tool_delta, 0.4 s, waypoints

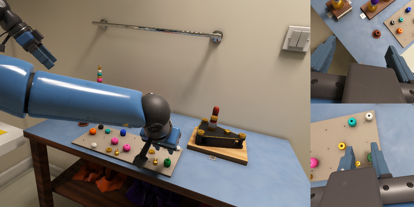R 62 331 503, 23 76 60, 93 0 -36, 32. L -390 160 759, 60 77 23, 36 0 -93, 94. Camera 399, 3 36 93, 100 -10 0

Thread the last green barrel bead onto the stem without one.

R494516500500499500500 L500500500
